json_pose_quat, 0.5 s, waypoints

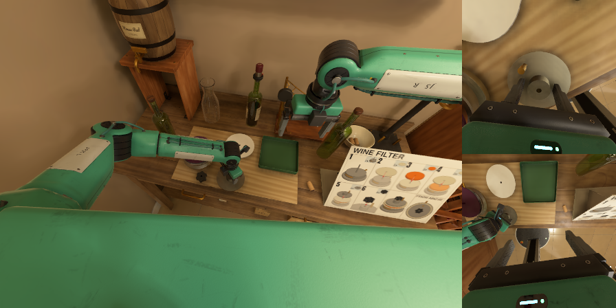R 469 -190 387, 0 0 -100, 0 -100 0, 110. L 475 24 35, 1 0 -100, -80 -59 -1, 61. Base. Head 3 58. Camera 125 2 801, 52 3 -85, 5 -100 0
{"right": {"position": [0.469, -0.190, 0.387], "rotation": [0.000, 1.000, 0.000, -0.001], "gripper": 0.110}, "left": {"position": [0.475, 0.024, 0.035], "rotation": [0.003, -0.893, 0.451, -0.002], "gripper": 0.061}, "base": [0.000, 0.000, 0.000], "head": [0.053, 1.014]}

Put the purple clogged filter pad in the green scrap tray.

{"right": {"position": [0.474, -0.180, 0.379], "rotation": [-0.001, 1.000, -0.022, 0.003], "gripper": 0.100}, "left": {"position": [0.475, 0.025, 0.050], "rotation": [0.002, -0.893, 0.451, -0.002], "gripper": 0.066}}
